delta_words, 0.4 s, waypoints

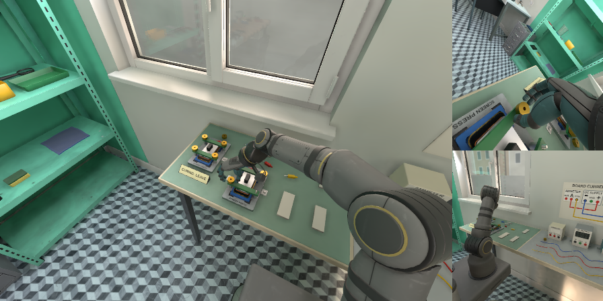R 15 532 379, 1 100 0, -98 1 22, 31, tips 13 18 105, 18 61 105, 3 61 105. Base. Head 26 45. Camera 593, 0 71 70, 100 0 0

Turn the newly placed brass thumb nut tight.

R right 2 down 1 ccw 56 tipleft 1 open 1t500500500i500500500m500500500 B500500500 E499500
